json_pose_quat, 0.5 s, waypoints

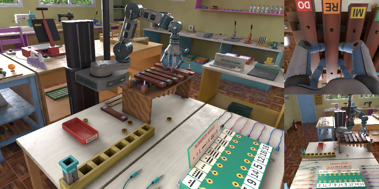R 457 277 235, 0 0 -100, -71 -70 0, 52, tips 0 -35 156, 36 0 157, 0 36 157, -35 0 157. Base. Camera 1100 -846 642, -56 71 -44, 77 63 5
{"arm": {"position": [0.457, 0.277, 0.235], "rotation": [0.000, -0.922, 0.388, 0.001], "gripper": 0.052, "thumb": [0.000, -0.035, 0.156], "index": [0.036, 0.000, 0.157], "middle": [0.000, 0.036, 0.157], "ring": [-0.035, 0.000, 0.157]}, "base": [0.000, 0.000, 0.000]}

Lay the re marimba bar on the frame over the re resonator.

{"arm": {"position": [0.456, 0.277, 0.219], "rotation": [0.001, -0.922, 0.388, 0.000], "gripper": 0.038, "thumb": [0.000, -0.010, 0.146], "index": [-0.007, 0.000, 0.133], "middle": [0.001, -0.005, 0.134], "ring": [0.005, 0.000, 0.134]}}
